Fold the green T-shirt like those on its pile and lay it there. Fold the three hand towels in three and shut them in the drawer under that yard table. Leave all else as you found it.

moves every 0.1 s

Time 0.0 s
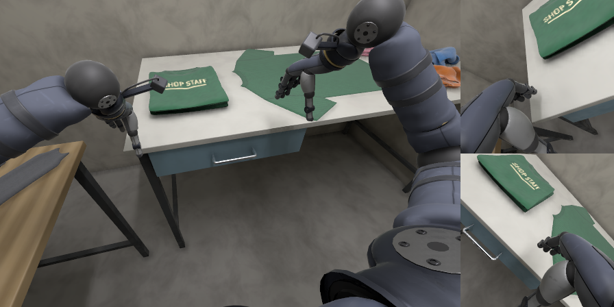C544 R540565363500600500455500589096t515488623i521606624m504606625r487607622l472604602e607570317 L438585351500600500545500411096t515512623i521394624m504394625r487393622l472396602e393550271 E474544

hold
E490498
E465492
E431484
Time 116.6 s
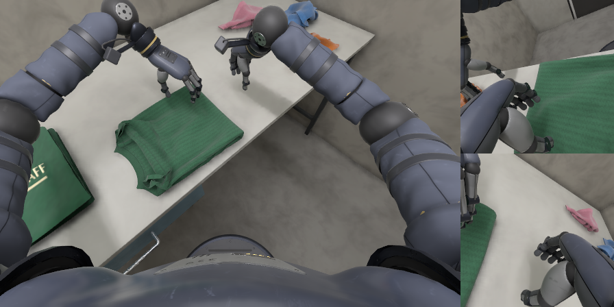C560 R508606379500600497466503594062t515508624i521585626m504585625r487586622l472588609e579580313 L464606362496600500401496517062t515492624i521415625m504415625r488414622l472412609e400571305 E500560

R504501483498516500500 L498501515501489501500
R504501482499515500500 L499501515500489501500
R503501482499515499500 L499501516500489501500
R502501483498516499500 L499501515501489501500
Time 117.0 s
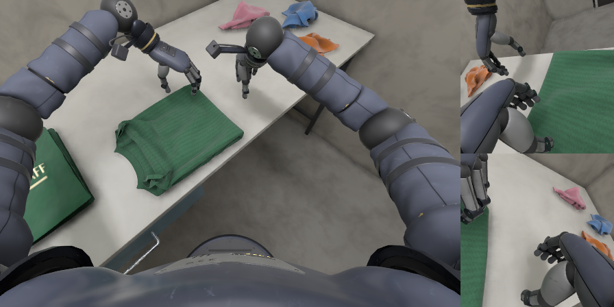C560 R510607371500600495489505599062t515508624i521585626m504585625r487586622l472588609e580582311 L463607369495600499400495499062t515492624i521415625m504415625r488414622l472412609e401570306 E500560

R501501483498516499500e496501501 L500501515501489501500
R501501483498515499500 L500501515500489502500
R500501483498515500500 L501501515500489502500
R500503483497515501500 L501502515500489503500
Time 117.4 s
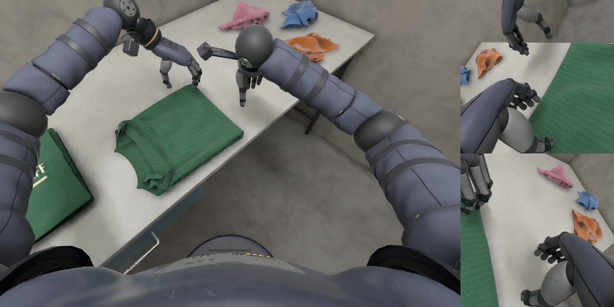C560 R510607364498600493513508599062t515508624i521585626m504585625r487586622l472588609e578584311 L463607375492600498402492482062t515492624i521415625m504415625r488414622l472412609e404569307 E500560

R499505483497515501500 L501505515500490503500
R497508483496515501500 L502508515499490503500e509495506
R496510482496515501500 L503510514499490504500
R496511482496515501500e492505499 L503511515499490504500
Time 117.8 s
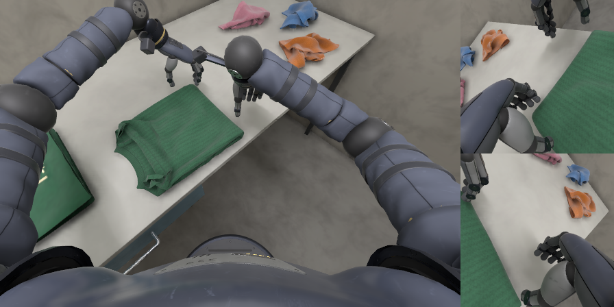C560 R509611356494599488536513592062t515508624i521585626m504585625r487586622l472588609e574588310 L464611382487599495406486468062t515492624i521415625m504415625r488414622l472412609e408567310 E500560

R495514481496515501500e495500501 L503513515499490503500
R494514482496515501500e497496503 L504514515499490503500
R493514483497514501500e498492505 L504514513500491504500
R494512485497512501500e500489506 L503513512500492503500
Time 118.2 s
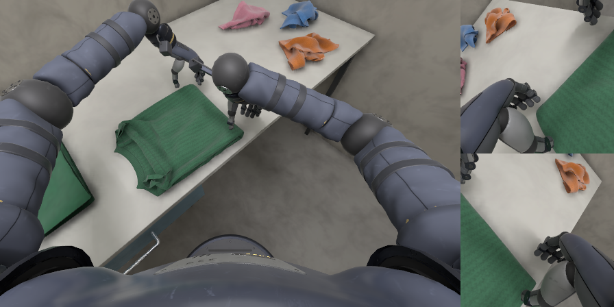C560 R506617348489598485555518582062t515508624i521585626m504585625r487586622l472588609e572587311 L465617388483598491413481454062t515492624i521415625m504415625r488414622l472412609e415568313 E500560

R496509488497509501500e500491505 L503510509500494502500
R497507492498507501500e499495503 L503506506500496502500
R498504496e499497501 L501503503500497501500
L500501501500499500500
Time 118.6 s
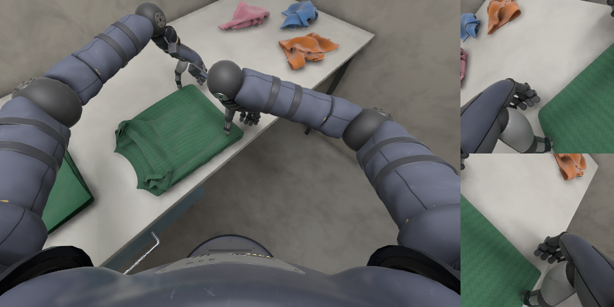C560 R505620345487598484561521576062t515508624i521585626m504585625r487586622l472588609e572584313 L466620390482598489416479449062t515492624i521415625m504415625r488414622l472412609e418568315 E500560

hold
hold
R500501500 L500501500
R499508498500501500500 L500508498
R498516497 L501514497
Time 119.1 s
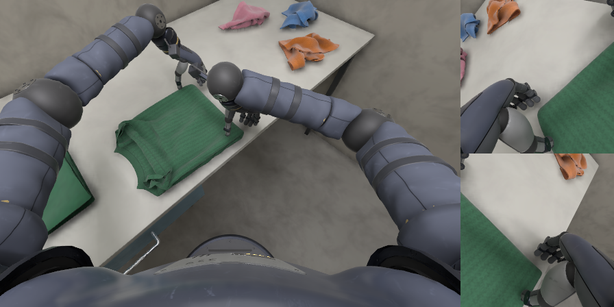C560 R505621344487598484562521576062t515508624i521585626m504585625r487586622l472588609e572585313 L466621390482598489416479450062t515492624i521415625m504415625r488414622l472412609e418569314 E500560

R498520498 L501514498
R499518500 L501510500
R500513500
R500507499i500501500 L501500500
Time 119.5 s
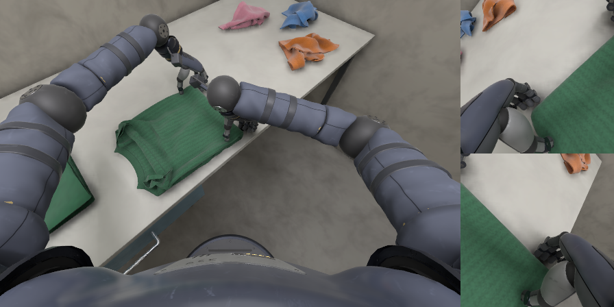C560 R504628344487598485562520576061t515508624i521584625m504585625r487586622l472588609e572588311 L466626390482598489416479450062t515492624i521415625m504415625r488414622l472412609e419571314 E500560

R500505499 L500500501
R500504500i500502500 L500502501
Rt500501500i500503500 L500503501
R500503499
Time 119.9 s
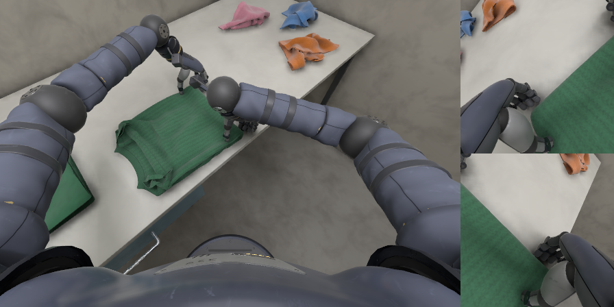C560 R504628344487598485562519576061t515508624i521583625m504584625r487586622l472588609e572588311 L466626390482598489416479450062t515492624i521415625m504415625r488414622l472412609e419571314 E500560

Ri501504500 L499502500
Rt501501500m500501500
L500502501
L500502501
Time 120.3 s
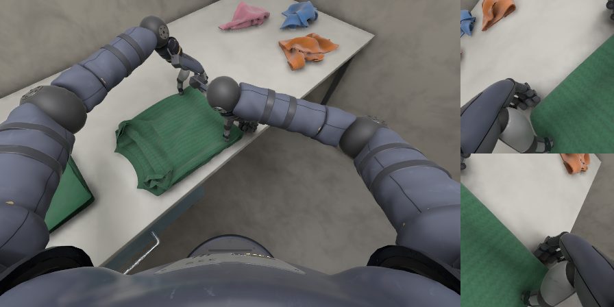C560 R504628344487598485562520576062t515508624i521584625m504585625r487586622l472588609e572588311 L466627390482598489416479450062t515492624i521415625m504415625r488414622l472412609e419571314 E500560

Ri501504501m500501501
hold
hold
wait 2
L500502501
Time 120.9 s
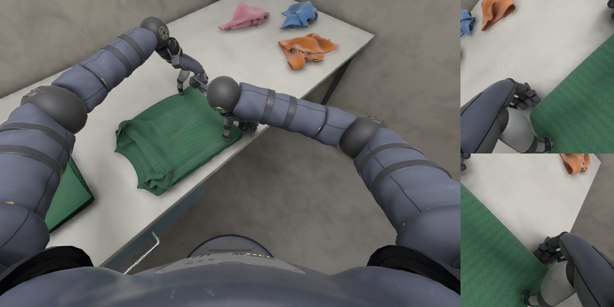C560 R504627344487598485562520576061t515509624i521584626m504586626r487586622l472588609e572588311 L466627390482598489416479450062t515492624i521415625m504415625r488414622l472412609e419572314 E500560

Ri500505499 L500503500
Rt499500500 Lt500499500
L499502501
Rm499501500 L499502501
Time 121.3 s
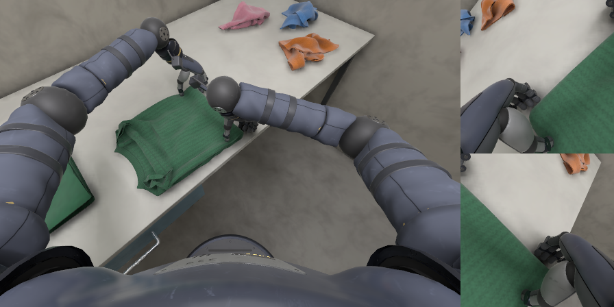C560 R504628344487598485562520576062t515509624i521586625m504585625r487586622l472588609e572588311 L466627389482598489416479450061t515492624i521415625m504415625r488414622l472412609e419572314 E500560

L500503500
hold
Ri500502500
R501503501
Rt501500501
Rm500500501 Li500499500m500499500
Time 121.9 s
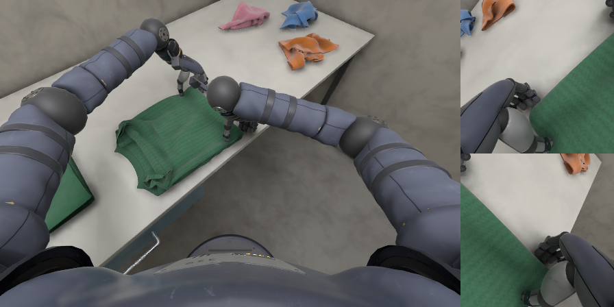C560 R504628344487598485562520576063t515508625i521586625m503585625r487586622l472588609e572588311 L466628390483598490416480449061t515491624i521415625m504415625r488414622l472412609e419572314 E500560

Ri501501501
hold
Rm501501500 L500504500
Rt500500499
L499504500t500500501
hold
Ri500502500
L499505500i501498500
hold
Lt500500499
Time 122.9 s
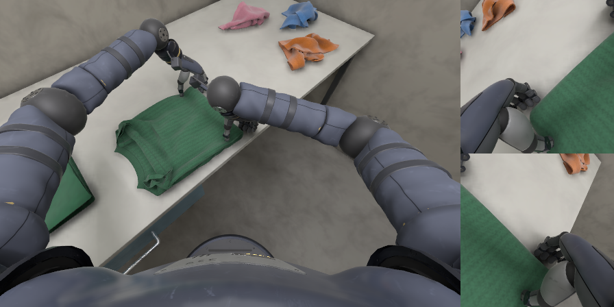C560 R504628344487598485562520576063t515508624i521586626m504586625r487586622l472588609e572588312 L466628390483598490416480449062t515492625i521415625m504415625r488414622l472412609e418572314 E500560

hold
Ri500501499
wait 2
Rt499500500m499500500 L500504500i500498501
Rt500505500i500495500m499496500r500496500l500497500 Lt500495500i500504501m500504500r500504500l500504500
R499503499t500506500i500494500m500495500r500495500l500496500 L499505499t500494500i500505500m500505500r500505500l500505500
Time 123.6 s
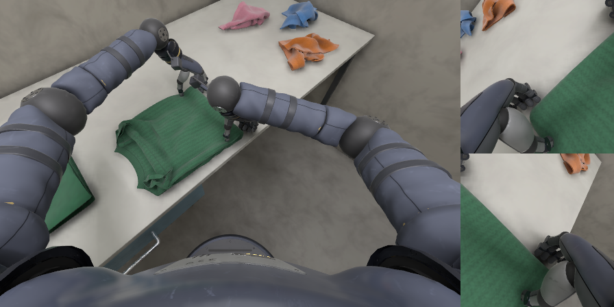C560 R504628344487598485562520576062t515509624i521585625m504585625r487585622l472587610e572588311 L466628390483598490416480449061t515491624i521415626m504415625r488415622l472413609e418572314 E500560

R498503498r500495500 L498505499i500504500m500505500r500505500
R498502498t500505500i500494500m500495500r500495500l500497500 L497504498t500495500i500504500m500505500r500505500l500504500
R498502498t500504500i500495500m500496500r500495500l500496500 L497504498t500496500i500505500m500505500r500505500l500504500
R498502498t500504500i500495500m500495500r500495500 L497504498t500496500i500505500m500505500r500505500l500504500
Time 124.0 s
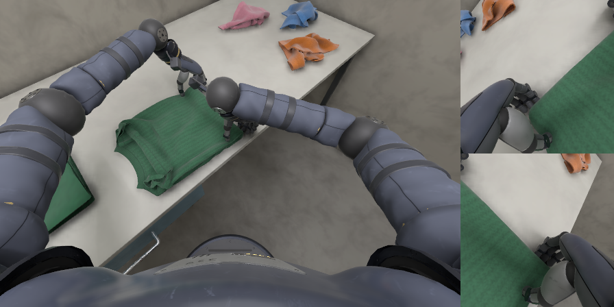C560 R504628344487598485562520576049t515514624i521578625m504578625r487578622l472582610e571588311 L465628389483598490416480449050t515486624i521419626m504422625r488422622l472419609e418572313 E500560

R498501498t500504500i500496501m500496500r500495500l500497500 L497504498t500496500i500505500m500505500r500505500l500504500
R498501498t500504500i500496501m500496500r500495500l500497500 L497503498t500496500i500505500m500505500r500505500l500504500
R498502498t500504500i500496500m500496500r500495500l500497500 L496503498t500496500i500505500m500505500r500505500l500504500
R498503498t500504500i500495500m500496500r500495500l500497500 L497503498t500496500i500506500m500505500r500505500l500504500
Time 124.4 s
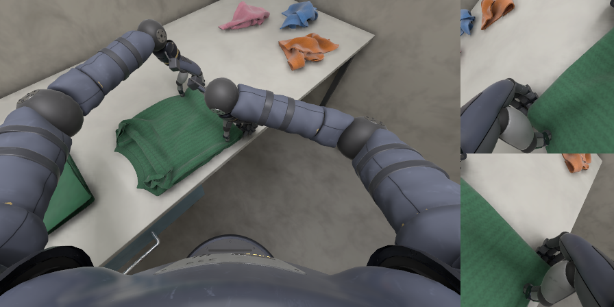C560 R503628343487598485562520576040t515518624i521574625m504573625r487572622l472578610e571588311 L464628388483598490416480449040t515482624i521425626m504428625r488428622l472424609e417573313 E500560

R498502498t500504500i500495500m500496500r500495500l500497500 L497504498t500496500i500505500m500505500r500505500l500505500
R498502498t500504500m500496500r500495500l500496500 Lt500496500i500506500m500505500r500505500l500505500
R497502498t500504500i500495500m500496500r500495500 L497503498t500495500i500505500m500505500r500505500l500505500
R497502498t500505500i500495500m500496500r500495500l500496500 L497503498t500495500i500506500m500505500r500505500l500505500
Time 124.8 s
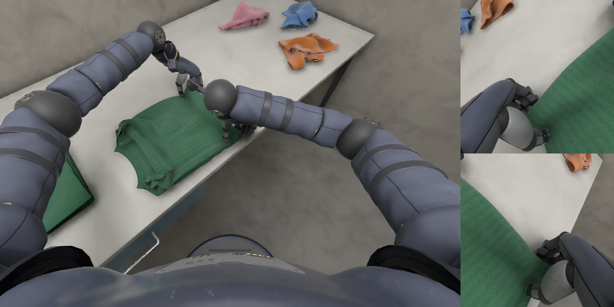C560 R502628342487598484562521576032t515522624i521569625m504568625r487566622l472574610e570589311 L463628388483598490416480449030t515478624i521431626m504434625r488434622l472430609e415573312 E500560

R498502498t500505500i500495500m500496500r500495500l500496500 L497503498t500495500i500506500m500505500r500505500l500505500
R498502498t500505500i500495500m500496500r500495500l500496500 L497503498t500495500i500506500m500505500r500505500l500506500
R498503498t500505500i500495500m500496500r500495500l500495500 Lt500494500i500506500m500506500r500505500l500506500
R498503498t500506500i500494500m500496500r500494500l500495500 L497503498t500494500i500507500m500506500r500505500l500506500
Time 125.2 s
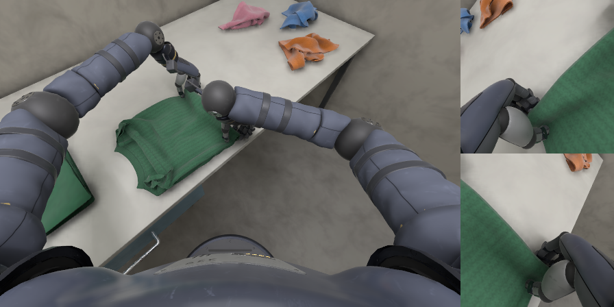C560 R501629341487598484562521576023t514526625i521563626m504564625r487560622l472569610e569589311 L463628387482598490416479450020t515474625i521437626m504440626r488440622l472437609e415573312 E500560

R498502498t501506500i500494500m500496500r500494500l500494500 Lt500494500i500507500m500506500r500506500l500506500
Rt501507499i500493499m500495500r500494500l500494500 L498504499t500493499i500508499m500506499r500506500l500506500
R499503499t501507499i500492499m500495500r500494499l501494500 Lt501492499i500509499m500507499r500506500l501506500
Rt501503499i499492499m500495500r500493499l501494500 Lt501497499i500508499m500507499r500506500l501506500
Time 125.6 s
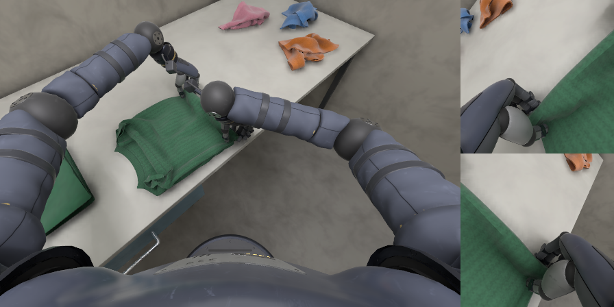C560 R501628341486598484562521576015t514528625i522559626m504559625r487554622l472561610e569589311 L462628387482598490416479450012t514471625i522444626m504445626r488448622l472445610e414573312 E500560

R500503500m500495500r500494499l500494500 Li499508498m500507499r500506500l500506500
R500504500i499497499m500494500r500495500l500494500 Lt501494499i499505499m500503499l500505500
Rt501503500m500494500l500494500 L498503500t502482496i499509497m500504497
Ri500499499m500494499l500494499 Lt503470490i499515493m501507495
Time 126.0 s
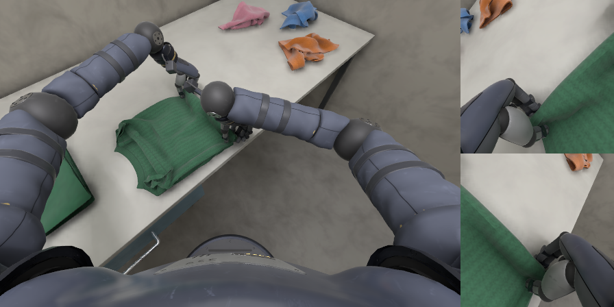C560 R501629341486598484562521576014t514526625i521556626m504554626r487549622l472554610e569589311 L462628387482598490416479450010t514472625i521447626m504448626r488453622l472451610e414573312 E500560

Rm500493499r501498499l500495499 Lt504463485i498520491m501511494
R500503500t501511498i500495499m500496498 L499504501
Rt502523493i499489496m500494496
Rt503534487i499483493m501491494 Lt504466486
